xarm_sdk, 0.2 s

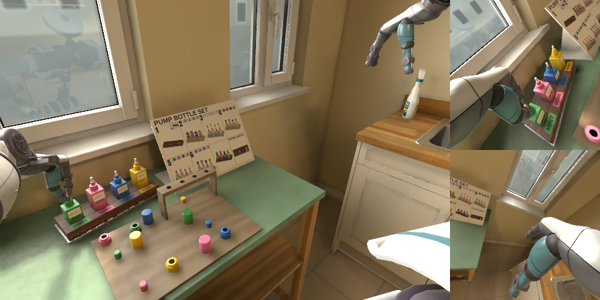R 706 -281 1319, 0 0 -100, 100 0 0, 119, tips 21 -14 152, 30 130 154, 6 130 155. L 760 725 993, 6 -1 -100, -99 10 -6, 3, tips 21 -40 153, 24 -73 155, 9 -56 80. Base. Camera 36 400 1455, 86 -21 -46, -24 -97 -2
right.set_servo_cartesian([706.2, -280.8, 1319.5, -179.9, 0.1, 90.1])
right.set_gripper_position(850)
right.move_thumb(21.3, -13.6, 151.9)
right.move_index(30.0, 129.6, 153.6)
right.move_middle(5.7, 130.3, 154.5)
left.set_servo_cartesian([759.6, 725.2, 992.7, -176.4, -0.4, -95.9])
left.set_gripper_position(25)
left.move_thumb(21.3, -40.5, 153.2)
left.move_index(23.9, -72.9, 155.1)
left.move_middle(9.0, -55.9, 79.6)
base.move(0.0, 0.0, 0.0)

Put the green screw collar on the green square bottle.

right.set_servo_cartesian([705.8, -280.9, 1319.9, -179.9, 0.0, 90.1])
left.set_servo_cartesian([759.6, 725.2, 1000.7, -176.4, -0.4, -95.4])
left.set_gripper_position(109)
left.move_thumb(21.3, -32.5, 153.2)
left.move_index(22.9, -82.9, 155.1)
left.move_middle(9.0, -54.9, 88.6)
base.move(0.0, 0.1, 0.0)
